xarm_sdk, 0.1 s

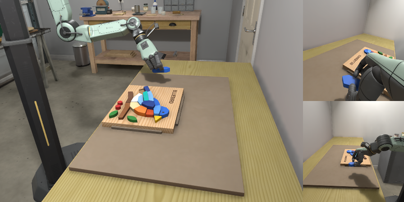R 474 -370 96, 41 -22 -89, -42 -90 3, 13, tips 22 34 129, 23 76 131, 8 54 76, -13 51 67. Base. Camera -87 -1335 509, 40 79 -47, 88 -47 -4
arm.set_servo_cartesian([474.0, -370.2, 95.9, 178.1, -27.7, -24.2])
arm.set_gripper_position(93)
arm.move_thumb(22.2, 33.5, 129.3)
arm.move_index(23.3, 76.3, 131.4)
arm.move_middle(7.9, 54.2, 75.8)
arm.move_ring(-13.4, 51.3, 67.1)
base.move(0.0, 0.0, 0.0)

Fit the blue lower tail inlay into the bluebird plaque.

arm.set_servo_cartesian([457.3, -379.0, 94.6, 178.0, -27.1, -33.4])
arm.set_gripper_position(0)
arm.move_thumb(21.8, 38.4, 126.4)
arm.move_index(24.7, 68.4, 128.6)
arm.move_middle(7.9, 53.4, 76.3)
arm.move_ring(-13.4, 51.3, 67.0)
